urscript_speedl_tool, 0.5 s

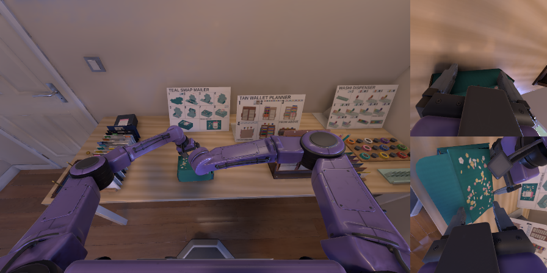R -16 579 348, -2 87 48, -5 -48 87, 64. L -62 670 459, 41 91 2, 91 -41 5, 94. Base. Head 0 48. Camera 713, 0 74 67, 100 0 0

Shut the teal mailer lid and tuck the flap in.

speedl(in_tool([-0.001, -0.024, 0.034, 0.01, 0.00, 0.00]), a=5) # right
rq_move(141) # right
speedl(in_tool([0.000, 0.000, 0.000, 0.00, 0.00, 0.00]), a=5) # left
rq_move(1) # left
set_base([0.000, 0.000, 0.000])
set_head([0.00, 0.00])
